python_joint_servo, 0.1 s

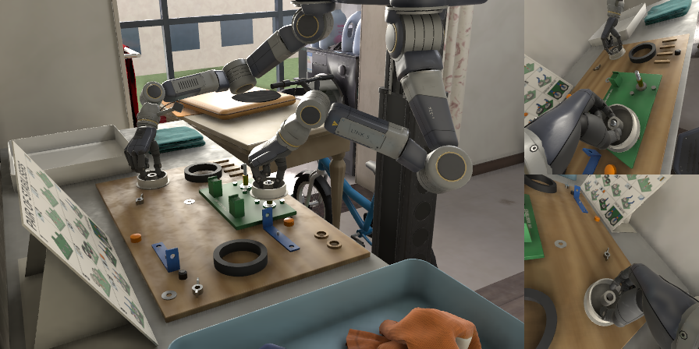R joints 48 58 -73 56 86 -61 -42, 588 -257 38, -11 13 -99, 76 64 0, 24, tips 16 20 124, 15 74 126, 6 43 74, -10 40 66, -22 39 59. L joints 70 31 -95 118 42 -73 2, 383 72 86, -9 -13 -99, -77 64 -2, 10, tips 15 -28 124, 15 -62 126, 7 -45 63, -10 -42 56, -22 -42 51. Torso joints 600. Base. Camera 876 1076 555, -40 -84 -37, -90 44 -3
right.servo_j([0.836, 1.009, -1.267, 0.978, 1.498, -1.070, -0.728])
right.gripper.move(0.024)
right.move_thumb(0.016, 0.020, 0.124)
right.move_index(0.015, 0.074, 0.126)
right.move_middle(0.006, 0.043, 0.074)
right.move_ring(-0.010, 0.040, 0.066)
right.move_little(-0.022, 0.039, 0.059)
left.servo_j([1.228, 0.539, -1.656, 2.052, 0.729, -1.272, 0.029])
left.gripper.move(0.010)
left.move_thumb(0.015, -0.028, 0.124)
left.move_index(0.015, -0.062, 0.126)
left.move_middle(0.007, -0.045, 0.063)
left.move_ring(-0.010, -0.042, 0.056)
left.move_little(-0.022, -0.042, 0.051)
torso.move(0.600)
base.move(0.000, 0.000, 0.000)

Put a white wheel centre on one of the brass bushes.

right.servo_j([0.835, 1.010, -1.267, 0.976, 1.499, -1.070, -0.729])
right.move_index(0.015, 0.074, 0.125)
right.move_middle(0.006, 0.043, 0.073)
right.move_little(-0.021, 0.039, 0.058)
left.servo_j([1.246, 0.531, -1.678, 2.037, 0.723, -1.255, 0.016])
left.gripper.move(0.000)
left.move_thumb(0.017, -0.043, 0.120)
left.move_index(0.018, -0.047, 0.121)
left.move_middle(0.007, -0.044, 0.064)
left.move_ring(-0.011, -0.041, 0.057)
